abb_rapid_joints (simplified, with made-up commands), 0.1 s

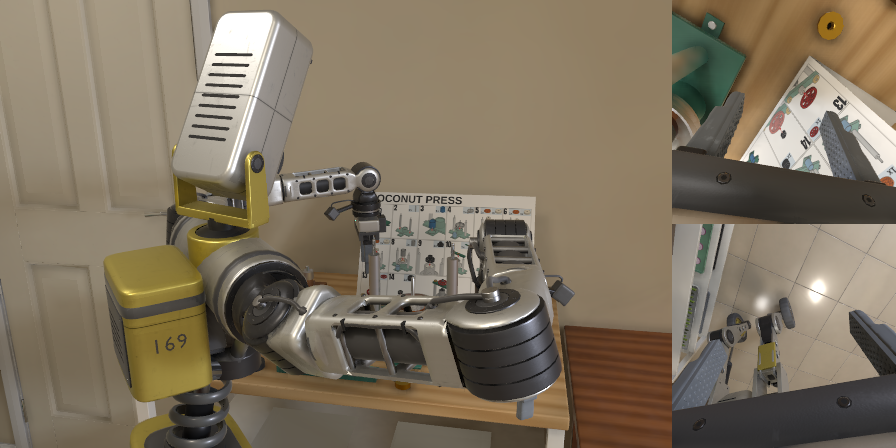R joints 132 69 -122 128 -74 88 -121, 330 -270 215, 0 0 -100, -7 -100 0, 110. L joints 82 59 -80 72 85 -92 -10, 505 427 137, 1 0 -100, 37 93 0, 68. Torso joints 461. Base. Camera -223 -931 720, 41 86 -30, 90 -44 -3
T_ROB_R: MoveAbsJ [132.4,69.1,-122.2,128.2,-73.9,87.7,-121.1], v10, fine, tool0;
T_ROB_R: g_MoveTo 110.0;
T_ROB_L: MoveAbsJ [82.5,59.3,-79.8,71.8,85.3,-92.0,-9.8], v10, fine, tool0;
T_ROB_L: g_MoveTo 68.5;
Set_torso [460.8];
Set_base [0.0,0.0,0.0];

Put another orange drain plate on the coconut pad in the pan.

T_ROB_R: MoveAbsJ [132.4,69.1,-122.2,128.2,-74.0,87.6,-121.1], v10, fine, tool0;
T_ROB_L: MoveAbsJ [78.8,70.1,-80.1,83.0,86.4,-88.5,-9.7], v500, fine, tool0;
